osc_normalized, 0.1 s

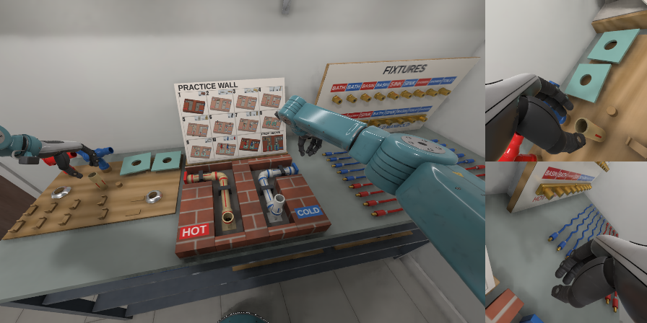R 646 -252 98, -1 -3 -100, 28 -96 2, 11, tips 16 34 124, 24 60 125, 7 60 125. L 540 532 115, 0 0 -100, -98 18 0, 40, tips 16 -19 125, 23 -75 126, 6 -74 126. Base. Head 0 43. Camera 155 0 508, 73 0 -68, 0 -100 0

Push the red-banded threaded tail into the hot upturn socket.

[0.000, 0.000, 0.000, 0.000, 0.000, 0.000, 0.76, 0.000, 0.000, 0.000, 0.000, 0.000, 0.000, 0.000, 0.000, 0.000, 0.000, -0.006, -0.069, 0.000, 0.000, 0.000, 0.15, 0.000, 0.000, 0.000, 0.000, 0.000, 0.000, 0.000, 0.000, 0.000, 0.000, 0.000, 0.000, 0.000, 0.000]
